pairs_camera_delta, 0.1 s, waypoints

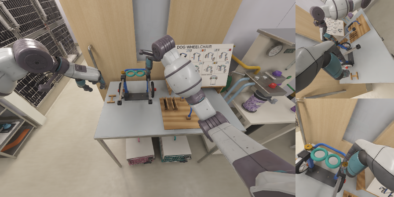R -1 -185 737, -19 63 75, -8 -77 63, 7, tips 20 37 152, 24 76 154, 9 54 85. L -269 -56 564, -13 41 91, -93 28 -26, 18, tips 21 -31 153, 23 -85 155, 8 -54 93. Head -3 47. Camera 1537, 0 -68 -73

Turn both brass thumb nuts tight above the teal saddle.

R: position x=+3 y=+0 z=+1 rotation rx=+0.0 ry=+6.0 rz=+6.4 grip=-7 thumb thumb_x=+5 thumb_y=+25 thumb_z=-8 index index_x=+4 index_y=-24 index_z=-10 middle middle_x=+0 middle_y=+0 middle_z=-4 | L: position x=+1 y=-1 z=-1 rotation rx=-0.2 ry=-0.4 rz=-0.5 thumb thumb_x=+0 thumb_y=+0 thumb_z=+0 index index_x=+0 index_y=+0 index_z=+0 middle middle_x=+0 middle_y=+0 middle_z=+0 | head pan=+0.5 tilt=-0.3
